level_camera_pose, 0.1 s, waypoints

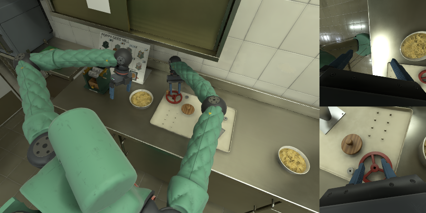R 156 923 860, 7 82 -57, -99 -1 -13, 48. L -182 734 665, -15 96 -25, 61 29 74, 110. Base. Camera 999, 4 79 62, 100 -5 0
R539731465507582443401499487048 L454683416485596475561529574110 B500500500

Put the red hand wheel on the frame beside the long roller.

R539731465507582444401500487048 L455683416485596475561529574110
